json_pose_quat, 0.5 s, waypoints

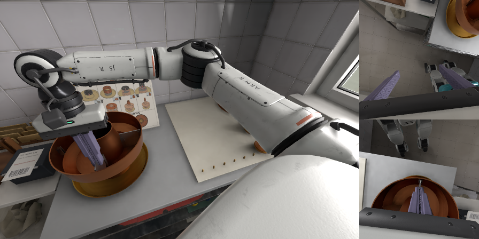R 467 -16 1019, -10 3 -99, 35 94 0, 2. L 331 290 1129, 0 0 -100, 0 -100 0, 128. Base. Head -40 40. Camera 136 -54 1367, 59 -49 -64, -64 -77 0
{"right": {"position": [0.467, -0.016, 1.019], "rotation": [0.054, -0.180, -0.982, -0.008], "gripper": 0.002}, "left": {"position": [0.331, 0.290, 1.129], "rotation": [0.000, 1.000, 0.000, 0.000], "gripper": 0.128}, "base": [0.000, 0.000, 0.000], "head": [-0.690, 0.697]}

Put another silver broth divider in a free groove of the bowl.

{"right": {"position": [0.467, -0.016, 1.007], "rotation": [0.053, -0.180, -0.982, -0.008], "gripper": 0.016}}
